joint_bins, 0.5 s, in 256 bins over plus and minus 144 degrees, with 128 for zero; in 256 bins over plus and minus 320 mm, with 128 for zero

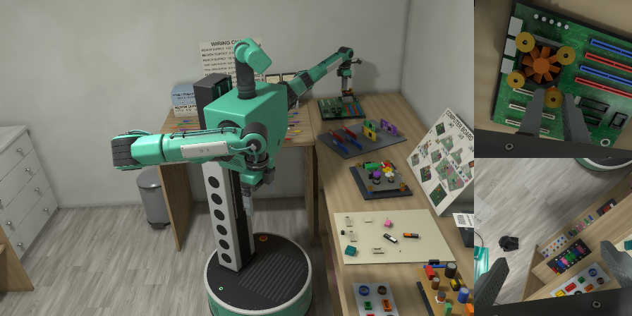R joints 14 115 4 119 121 -94 28, 382 -453 359, 0 0 -100, 0 100 0, 110. L joints -48 69 85 42 54 -101 146, 76 984 126, -1 0 -100, 62 -79 -1, 22. Torso joints 601. Base. Camera 932 -1242 1085, -53 68 -51, 82 56 -11

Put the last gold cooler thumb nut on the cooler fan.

128 128 128 128 128 128 128 255 130 127 126 127 128 129 128 40 128 128 128 128
